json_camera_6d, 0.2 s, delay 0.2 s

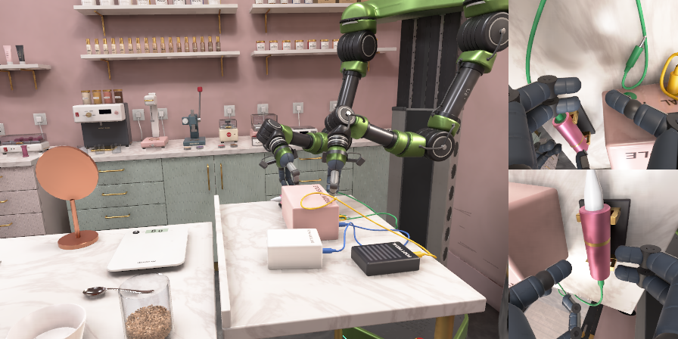R 133 70 1154, 30 95 -9, -17 15 97, 44, tips 0 -31 130, 12 30 131, -12 30 131. L 243 78 1098, -4 96 27, -22 25 -94, 24, tips 0 21 130, 12 -20 130, -12 -20 131. Base. Camera 401, -3 -97 -24
{"right": {"position": [0.133, 0.070, 1.154], "rotation": [-0.938, 0.281, -0.204, -0.168, 0.149, 0.975], "gripper": 0.044, "thumb": [0.000, -0.031, 0.130], "index": [0.012, 0.030, 0.131], "middle": [-0.012, 0.030, 0.131]}, "left": {"position": [0.243, 0.078, 1.098], "rotation": [0.975, 0.100, -0.198, -0.218, 0.253, -0.943], "gripper": 0.024, "thumb": [0.000, 0.021, 0.130], "index": [0.012, -0.020, 0.130], "middle": [-0.012, -0.020, 0.131]}, "base": [0.000, 0.000, 0.000]}

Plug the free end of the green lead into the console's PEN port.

{"right": {"position": [0.132, 0.070, 1.154], "rotation": [-0.938, 0.281, -0.204, -0.167, 0.149, 0.975], "gripper": 0.044, "thumb": [0.000, -0.031, 0.130], "index": [0.012, 0.030, 0.131], "middle": [-0.012, 0.030, 0.131]}, "left": {"position": [0.253, 0.105, 1.057], "rotation": [0.905, 0.068, -0.419, -0.421, 0.264, -0.868], "gripper": 0.024, "thumb": [0.000, 0.022, 0.129], "index": [0.012, -0.020, 0.130], "middle": [-0.012, -0.020, 0.131]}, "base": [0.000, 0.000, 0.000]}
